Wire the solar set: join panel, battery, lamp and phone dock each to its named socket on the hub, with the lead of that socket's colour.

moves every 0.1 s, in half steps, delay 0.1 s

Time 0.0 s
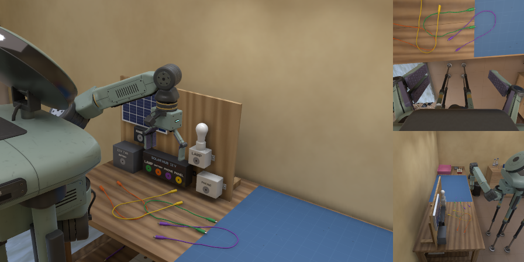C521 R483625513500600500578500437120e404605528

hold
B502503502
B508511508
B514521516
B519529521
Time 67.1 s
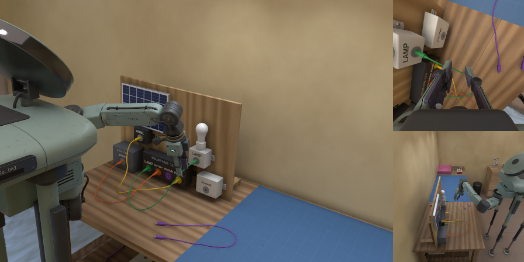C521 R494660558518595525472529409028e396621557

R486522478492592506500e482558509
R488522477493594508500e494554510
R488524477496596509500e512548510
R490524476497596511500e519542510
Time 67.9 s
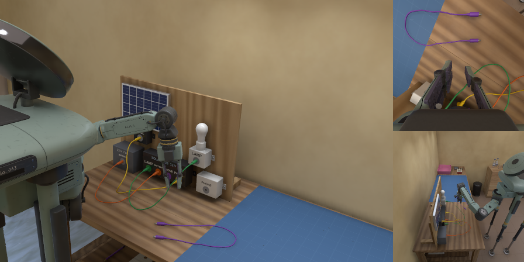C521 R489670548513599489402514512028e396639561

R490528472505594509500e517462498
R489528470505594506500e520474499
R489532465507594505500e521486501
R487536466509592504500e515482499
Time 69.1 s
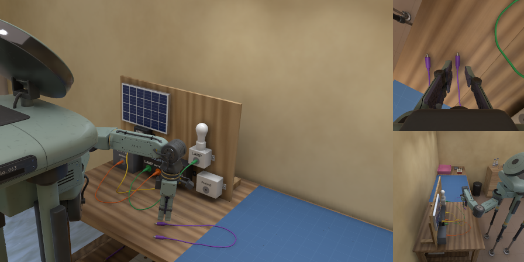C521 R483692532491600501501499600028e403636562

hold
R500516500497502499500
R501532497
R501538497
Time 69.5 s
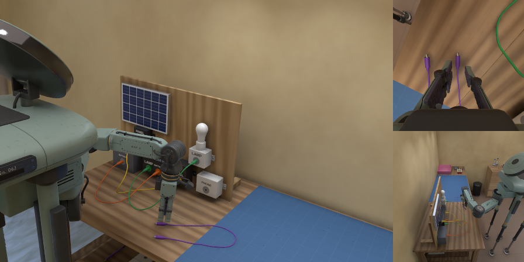C521 R483694532492600500501501600028e403637562

R499536498
R499524498
R500514500
hold
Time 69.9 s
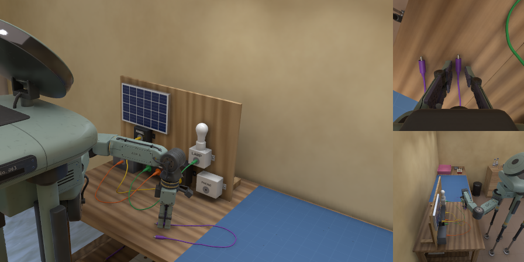C521 R483700532492600500502501600028e403641563

hold
R500504500500500500472
hold
hold
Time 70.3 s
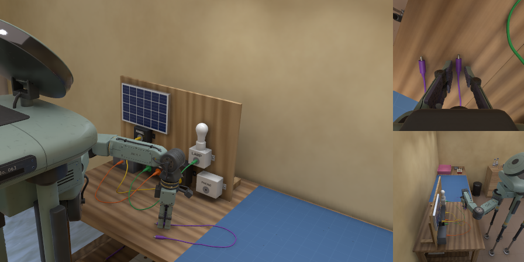C521 R483700532492600499502501600025e403642563

hold
hold
hold
hold
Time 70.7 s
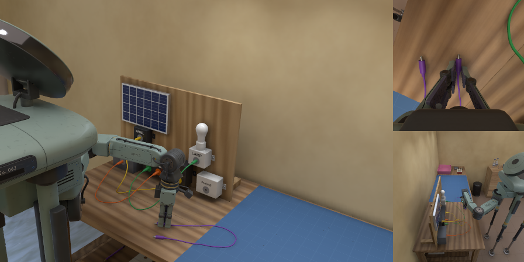C521 R483701532492600499502501600011e403642563

hold
hold
hold
R502476504501488502500e502480499
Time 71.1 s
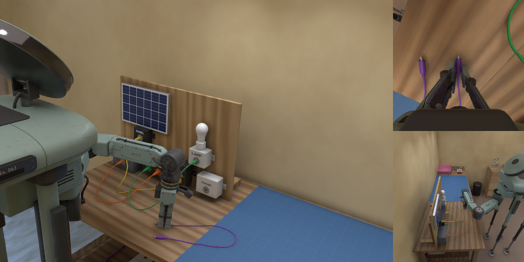C521 R483701532492600499502501600011e403642563

R504452507500472500500e500464496
R509444513498444501500e500464496
R516452521497418499500e497468495
R520464526497404499500e495474496
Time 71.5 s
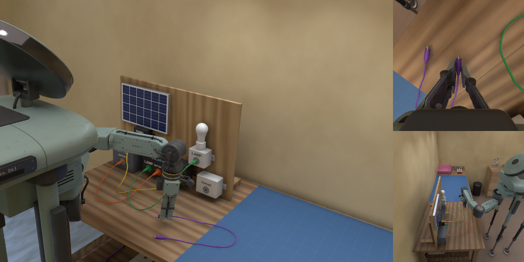C521 R485690535492600495464502593011e403635562

R520476526497402499500e491478496
R520484526496404497500e488480495
R520488526498404496500e486478494
R520490526499404498500e487476493
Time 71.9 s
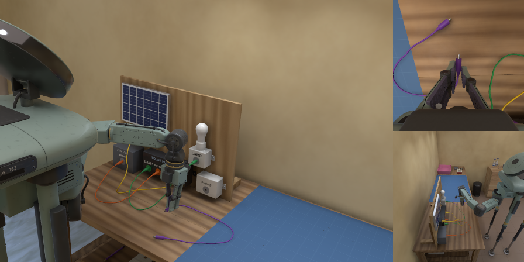C521 R489687539498599490416504554011e401631561

R519492524499404498500e487476493
R519494524500402496500e486474491
R518496522500402496500e488472490
R518498522501402497500e493468490
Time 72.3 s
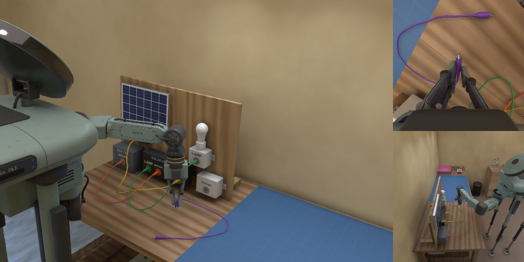C521 R493685545507599491401506485011e399626559

R518500522503402496500e501462488
R518502522503404496500e507484496
R520502521503402496500e514500502
R523504522501400497500e522498502
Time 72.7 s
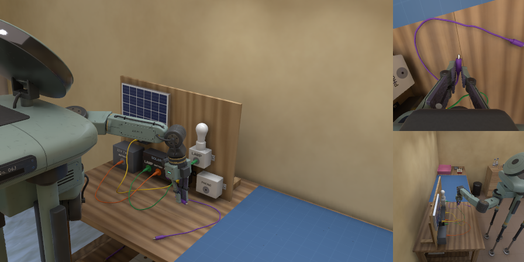C521 R498685550513599502443509418011e400620558

R522506520502404499500e530504505
R521508523504402500500e540498504
R524510524504402500500e546504506
R525510526504402500500e548510506
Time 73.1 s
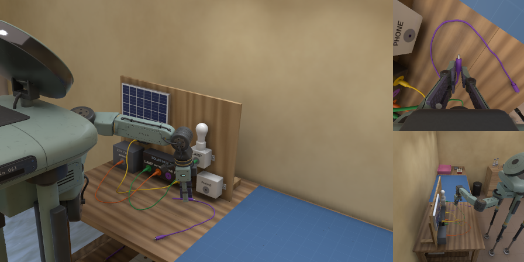C521 R502687554509599511502511401011e405620558

R528512528504402500500e556506503
R531514534504404500500e562494497
R534514539503410501500e563492495
R532512540503434501500e555504496
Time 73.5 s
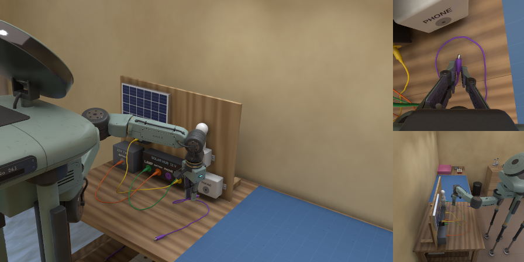C521 R508689561499599516566513426011e417621559

R527510538503464501500e538510499
R518506527502484499500e522508500
R508502512
hold
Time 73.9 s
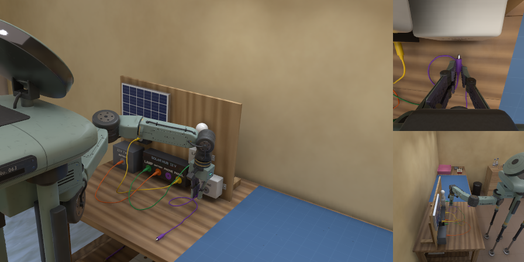C521 R513691567494598516582514445011e426622558

hold
hold
hold
hold
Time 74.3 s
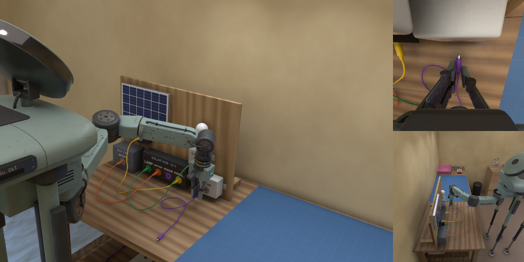C521 R513691568495598517582514445011e426622559

R507498510498496501500
R516498519496492502500
R517498520
R512500519500498500500
